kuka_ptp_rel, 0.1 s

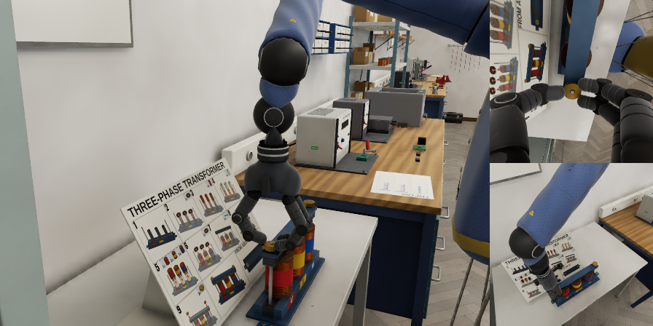R joints 113 -7 -114 117 -56 9 16, 481 215 165, -1 0 -100, -96 -27 1, 19, tips 0 -21 158, 15 19 160, -15 21 160. Torso joints 794. Base. Camera 64 910 551, 55 -79 -26, -82 -57 1

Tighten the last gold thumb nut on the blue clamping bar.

PTP_REL {A1 -0.08, A2 0.06, A3 0.07, A4 0.00, A5 -0.08, A6 -0.02, A7 0.70}
GRIP(3.8)
SET_thumb({thumb_x 0.0, thumb_y 1.1, thumb_z -0.5})
